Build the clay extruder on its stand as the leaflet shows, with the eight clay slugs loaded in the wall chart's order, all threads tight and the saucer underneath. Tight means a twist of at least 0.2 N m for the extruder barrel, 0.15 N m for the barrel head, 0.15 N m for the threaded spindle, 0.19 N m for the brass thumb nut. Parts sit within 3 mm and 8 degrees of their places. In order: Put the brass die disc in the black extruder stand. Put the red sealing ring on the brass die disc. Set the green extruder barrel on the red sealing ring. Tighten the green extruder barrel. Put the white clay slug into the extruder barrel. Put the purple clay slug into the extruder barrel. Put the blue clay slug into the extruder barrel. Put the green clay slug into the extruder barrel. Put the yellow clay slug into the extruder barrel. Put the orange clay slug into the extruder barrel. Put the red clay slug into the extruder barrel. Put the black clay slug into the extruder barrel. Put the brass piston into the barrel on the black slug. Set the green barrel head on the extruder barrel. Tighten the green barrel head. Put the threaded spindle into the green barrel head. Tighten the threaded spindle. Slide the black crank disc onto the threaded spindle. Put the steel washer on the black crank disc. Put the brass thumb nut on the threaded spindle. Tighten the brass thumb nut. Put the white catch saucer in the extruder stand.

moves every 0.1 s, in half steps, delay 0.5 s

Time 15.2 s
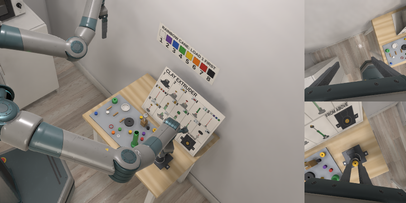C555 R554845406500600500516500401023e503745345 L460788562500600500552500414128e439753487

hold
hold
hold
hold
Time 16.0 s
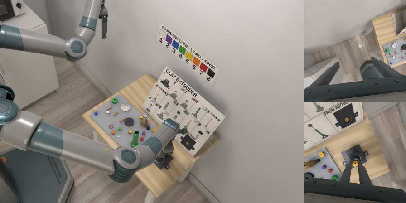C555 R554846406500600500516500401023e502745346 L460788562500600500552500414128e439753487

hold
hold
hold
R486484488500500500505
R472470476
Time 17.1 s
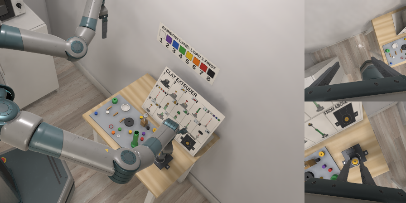C555 R553845405500600500516500401036e502744343 L460788562500600500552500414128e439753487

R356490552499498502500
R360502563499496502500
R365510575e513524549
R374518584e517530567
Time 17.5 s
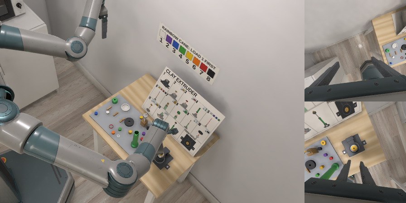C555 R539837400501600501517500401036e499739330 L460788562500600500552500414128e439753487

R381526592499498502500
R389532598
R400542606500498500500
R414548611502496501500
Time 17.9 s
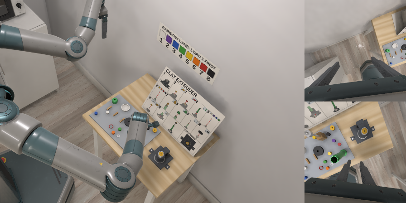C555 R517835407501600500518500402036e499740328 L460788562500600500552500414128e439753487

R435556613
R458560609
R480558595
R496550579
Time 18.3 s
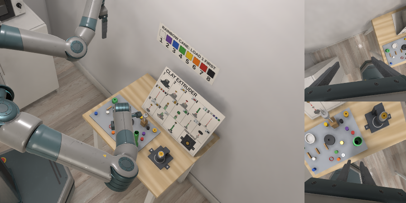C555 R496840422500600499519499402036e502747344 L460788562500600500552500414128e439753487

R505538556
R508526538
R507514522
hold
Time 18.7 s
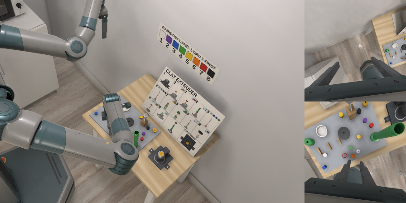C555 R486849440499600500521500402036e501757362 L460788562500600500552500414128e439753486

hold
hold
hold
hold
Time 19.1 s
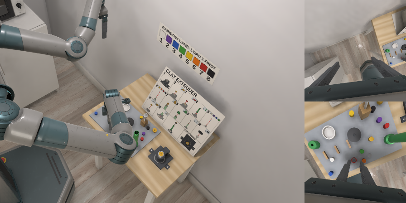C555 R487855449499600500521500402036e499760370 L460788562500600500552500414128e439753486

R498498499
R499500497
hold
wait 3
R497500501
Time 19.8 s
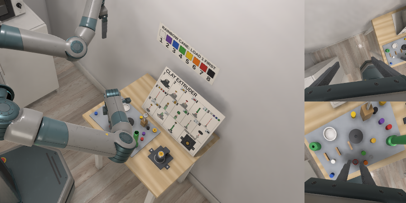C555 R487856450500600500521500402036e499760370 L460788562500600500552500414128e439753486

R499504502
R499508502
R499510502
R497510501
R497510501
R498510499
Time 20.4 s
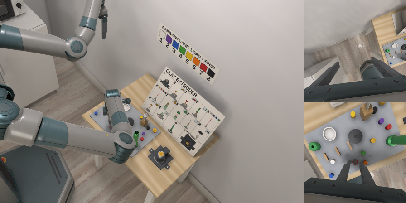C555 R487856449500600500521500402036e499760370 L460788562500600500552500414128e439753486

R498510499
R498510499
R497512501
R497510501
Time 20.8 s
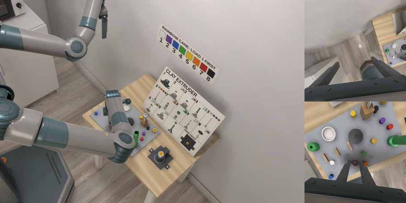C555 R487858450500600500521500402036e499761370 L460788562500600500552500414128e439753486

hold
R498498499
hold
hold
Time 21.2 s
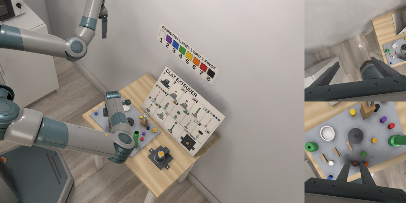C555 R487860449500600500521500402036e498762370 L460788562500600500552500414128e439753486

hold
hold
hold
hold
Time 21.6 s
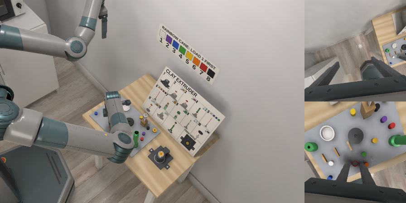C555 R487860449500600500521500402036e498763371 L460788562500600500552500414128e439753486

R497496501500500500497
hold
R497496501500500500497
hold
R498498499498500499497
hold
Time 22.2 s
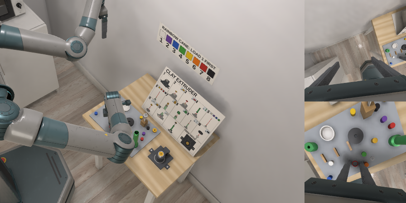C555 R487860449500600500521500402036e498763370 L460788562500600500552500414128e439753486

R497498501500500500497
hold
R497498501501500498497
R498498499
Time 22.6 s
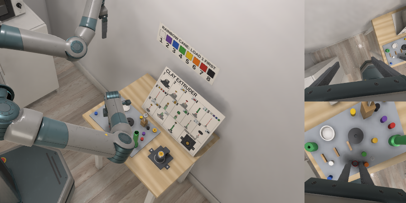C555 R487860449500600500521500402030e498762370 L460788562500600500552500414128e439753486

R498498499500500500497
hold
R498498499500500500497
hold
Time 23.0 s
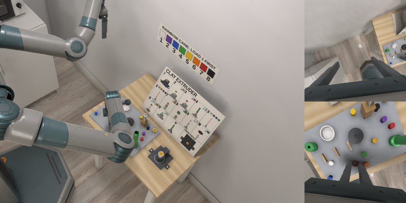C555 R487860450500600500521500402024e498762371 L460788562500600500552500414128e439753486

R498500499500500500497
hold
R497500501500500500497
hold
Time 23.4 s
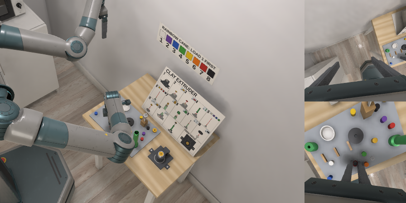C555 R487860449500600500521500402019e498762371 L460788562500600500552500414128e439753486

R497498501
hold
hold
hold
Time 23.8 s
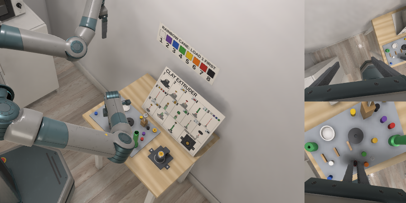C555 R487860449500600500521500402013e498762370 L460788562500600500552500414128e439753486

R503480504
R508458506
R527430509
R546414508
R573408495
R593410480500502500500
R609420466
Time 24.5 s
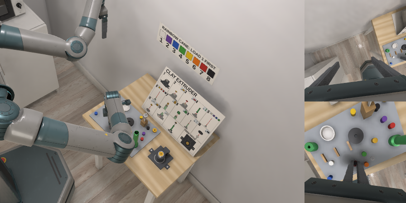C555 R488859450500600500521500402012e499761371 L460788562500600500552500414128e439753486

R618432455500502500500
R620446445500504500500
R622456437
R623466431
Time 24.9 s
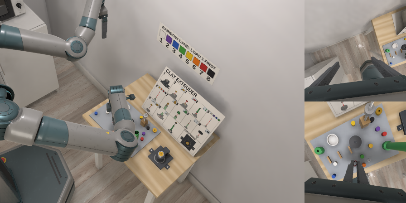C555 R494848451500600500521500402012e501755370 L460788562500600500552500414128e439753486

R623474426498502499500
R621482423498502499500
R620490420
R618500415499504497500
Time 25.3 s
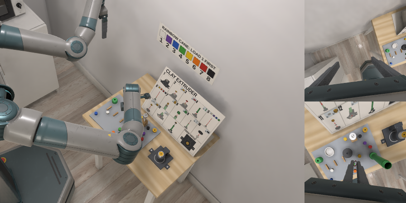C555 R514836443500600500519500402012e504745360 L460788562500600500552500414128e439753486

R613508412
R600518410
R586528411
R561536421
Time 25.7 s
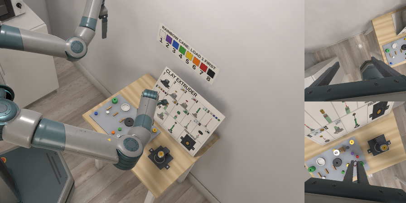C555 R534832432499600500518500402012e505742355 L460788562500600500552500414128e439753486

R539540432
R518538451
R505528469
R498516483
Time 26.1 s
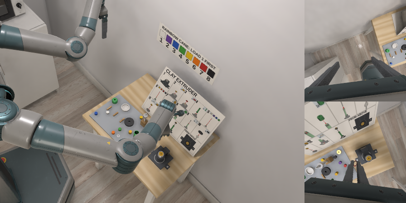C555 R552834418500600500517500401012e504742351 L460788562500600500552500414128e439753486

R496508491500502500500
hold
hold
hold
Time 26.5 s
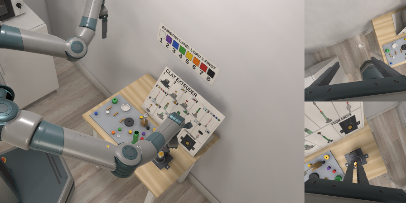C555 R559840409500600500517500401012e503745349 L460788562500600500552500414128e439753487

hold
hold
hold
R496494503
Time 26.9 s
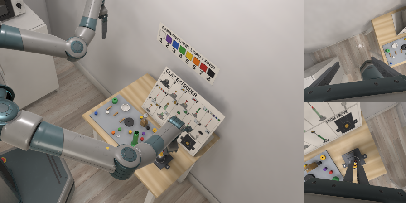C555 R559843406500600500516500401012e503746348 L460788562500600500552500414128e439753487

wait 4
R494498499
R489498499
R486500497
R485500499
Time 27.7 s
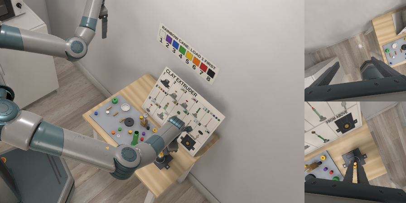C555 R559842407500600500516500401012e503746349 L460788562500600500552500414128e439753487

R485502499
R485502499
R485504499
R485504499
R487506500
R489506499
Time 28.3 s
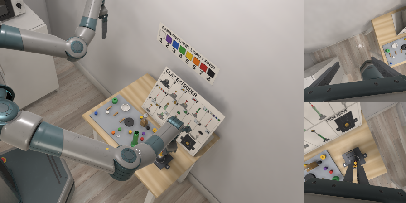C555 R558843406500600500516500401012e503746347 L460788562500600500552500414128e439753487

R492508498
R494508499
R496510500
R497510501
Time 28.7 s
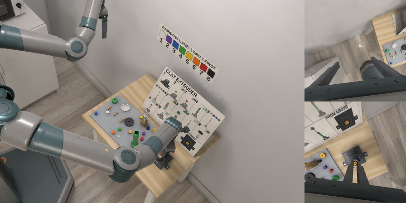C555 R556844406500600500516500401012e502746346 L460788562500600500552500414128e439753487

R497510501
hold
R497496501
hold
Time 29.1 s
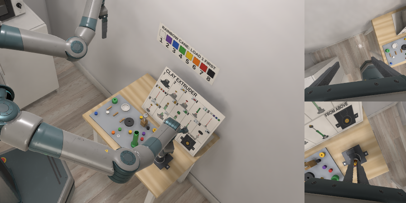C555 R555845406500600500516500401012e502747346 L460788562500600500552500414128e439753487

hold
hold
hold
hold
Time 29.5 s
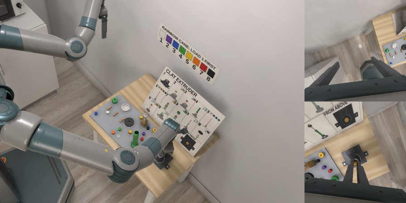C555 R555846406500600500516500401012e502747346 L460788562500600500552500414128e439753487

R497498501500500500520
hold
hold
R496496500
hold
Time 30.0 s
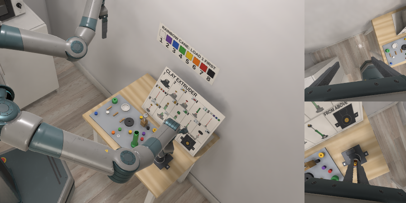C555 R555846406500600500516500401012e502747346 L460788562500600500552500414128e439753487

hold
hold
hold
R497478501500498500508
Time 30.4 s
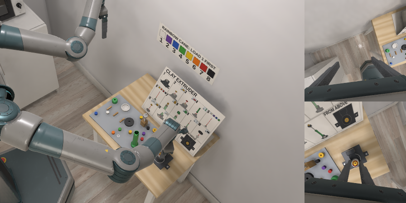C555 R555846406500600500516500401032e502747346 L460788562500600500552500414128e439753487

R494458504500494500500
R482430509500490500500
R465412516500484500500
R445402528500480500500
R424402539500476500500
R407414549500474500500
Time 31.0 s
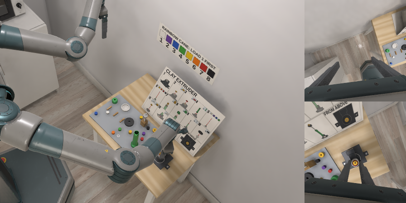C555 R555845406500600500516500401040e502746345 L460788562500600500552500414128e439753487

R396428554500472500500
R390448556499474502500
R394464553499476502500
R404484547499482502500
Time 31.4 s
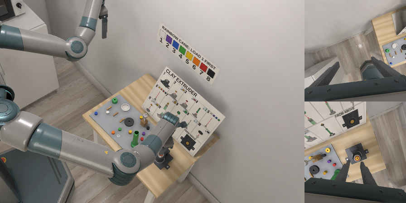C555 R551834408500600500523500403040e503741341 L460788562500600500552500414128e439753487

R421502540499486502500
R443514527
R467520517
R482514509
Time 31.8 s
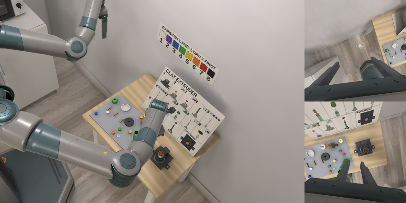C555 R536822416501600500537500407040e503736339 L460788562500600500552500414128e439753487

hold
hold
hold
hold
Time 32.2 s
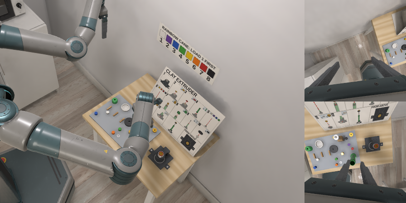C555 R523821422501600500545499411040e503737341 L460788562500600500552500414128e439753487

R496512500
R495526502
R495548502
R496558500
R496556500
